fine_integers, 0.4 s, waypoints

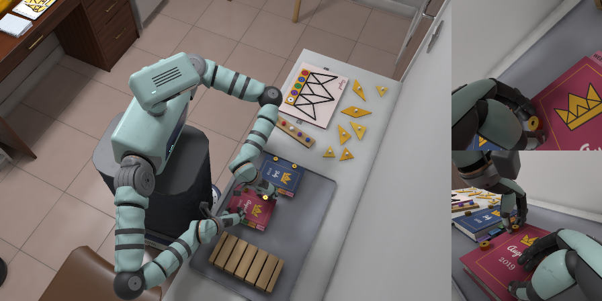R 374 -126 47, -15 69 -71, 97 22 1, 22, tips 13 22 104, 20 57 105, 6 57 105. L 470 -38 46, 0 0 -100, -99 -10 0, 23, tips 13 -21 104, 20 -57 105, 5 -58 105. Base. Camera 547 -639 1438, -18 46 -87, 94 33 -2
37363,-12634,4733,-15257,-19264,-6479,2247,1285,2186,10415,1952,5669,10489,576,5717,10519,46962,-3775,4634,-23270,21049,19,2337,1320,-2141,10413,1952,-5722,10549,520,-5755,10476,0,0,0

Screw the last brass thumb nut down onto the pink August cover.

37315,-12546,4384,-15404,-19141,-6378,2418,1250,2231,10416,1949,5646,10490,452,6101,10688,47102,-3874,4557,-23242,21087,67,1017,1256,-2865,10487,1954,-4895,10556,519,-5007,10560,54,-5,-3
